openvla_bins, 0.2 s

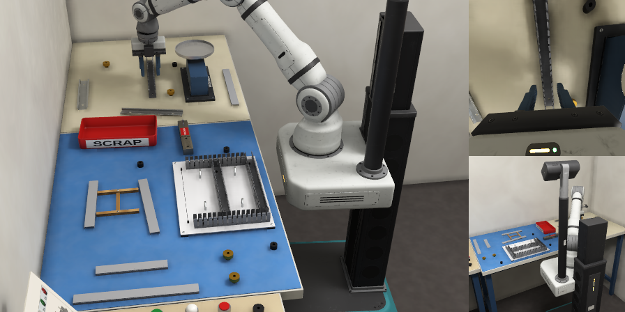R -287 -288 2252, -1 82 57, 99 -8 13, 41. Base. Camera 1959, 0 -82 -57

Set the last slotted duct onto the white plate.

128 129 137 128 128 128 94 128 128 128
